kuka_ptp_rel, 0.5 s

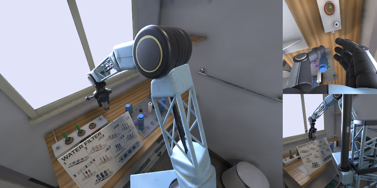R joints -23 27 18 99 -13 48 23, 619 412 1042, 12 6 -99, 91 40 13, 29, tips 0 -27 176, 30 25 178, 0 25 178, -30 25 178. Torso joints 476. Base. Camera 25 195 1637, 76 -8 -64, -10 -99 0

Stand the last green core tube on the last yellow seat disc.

PTP_REL {A1 13.97, A2 -0.34, A3 2.02, A4 2.15, A5 1.31, A6 -1.91, A7 -17.58}
